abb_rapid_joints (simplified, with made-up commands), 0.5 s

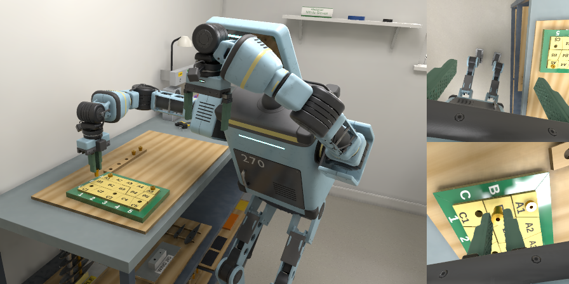R joints -40 100 72 99 -85 92 -81, 452 -503 936, -1 1 -100, -99 -16 1, 17. L joints 151 1 -73 68 -65 115 -102, 431 -34 1225, 1 0 -100, 0 -100 0, 110. Torso joints 378. Base. Camera 1133 492 1513, -76 -54 -37, -60 80 6
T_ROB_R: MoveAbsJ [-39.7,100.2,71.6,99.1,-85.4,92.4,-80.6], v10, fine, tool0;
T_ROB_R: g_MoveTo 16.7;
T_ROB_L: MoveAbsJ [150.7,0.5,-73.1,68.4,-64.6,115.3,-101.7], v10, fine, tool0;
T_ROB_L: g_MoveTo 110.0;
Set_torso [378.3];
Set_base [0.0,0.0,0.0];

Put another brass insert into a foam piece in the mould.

T_ROB_R: MoveAbsJ [-45.6,106.3,74.4,94.0,-85.4,89.0,-79.7], v100, fine, tool0;
T_ROB_R: g_MoveTo 12.1;
T_ROB_L: MoveAbsJ [150.1,0.6,-72.9,68.7,-64.9,115.3,-101.5], v10, fine, tool0;
Set_torso [379.9];
Set_base [0.0,0.2,0.0];
